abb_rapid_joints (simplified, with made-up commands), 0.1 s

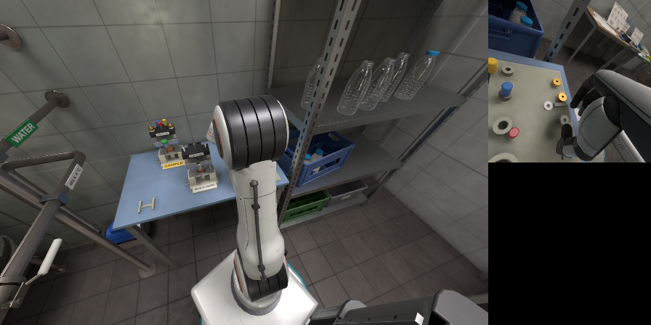R joints 22 11 117 -57 92 112, 377 -258 833, 0 0 -100, -85 -52 0, 24, tips 23 35 154, 24 98 157, 9 62 106, -14 57 94, -30 55 85. Torso joints 391. Base. Camera 3 103 1461, 54 -46 -70, -65 -76 0
MoveAbsJ [22.2,11.3,117.4,-57.0,92.1,112.4], v10, fine, tool0;
g_MoveTo 23.6;
Set_thumb [23.4,34.9,154.3];
Set_index [23.6,97.8,156.9];
Set_middle [8.7,61.7,105.7];
Set_ring [-14.0,56.9,93.9];
Set_little [-29.9,55.4,84.7];
Set_torso [391.4];
Set_base [0.0,0.0,0.0];

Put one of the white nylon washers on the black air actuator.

MoveAbsJ [22.2,11.6,117.5,-56.9,91.6,112.8], v20, fine, tool0;
g_MoveTo 22.3;
Set_thumb [24.0,36.8,154.3];
Set_index [23.9,96.4,156.4];
Set_middle [8.7,61.8,105.4];
Set_ring [-14.1,57.2,93.9];
Set_little [-29.5,55.4,84.9];
Set_base [0.0,0.1,0.0];
